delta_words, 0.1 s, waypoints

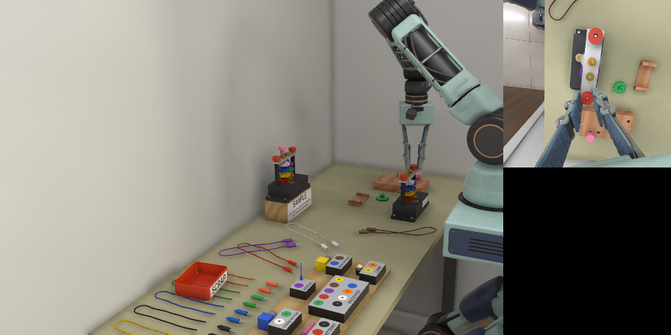R 459 554 1694, 0 100 1, -99 0 15, 21. Base. Camera 1358, -1 31 95, 100 5 0

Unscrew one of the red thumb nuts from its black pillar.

R ccw 28 close 8 B500500500
